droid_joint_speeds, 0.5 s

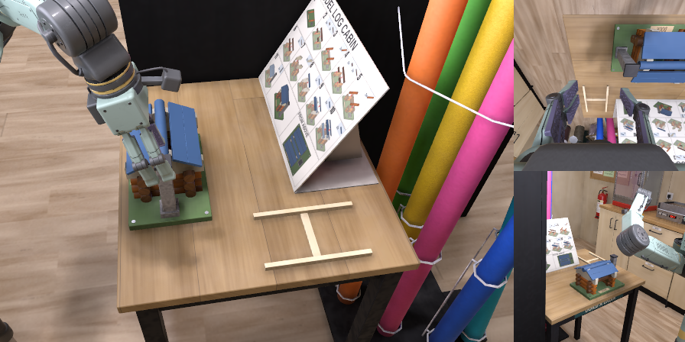R joints -77 110 49 129 -120 -96 124, 557 5 244, 26 -4 -96, 12 99 -1, 70. Torso joints 619. Base. Camera 536 -541 773, 22 65 -73, 96 -29 3

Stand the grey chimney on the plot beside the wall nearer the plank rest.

done
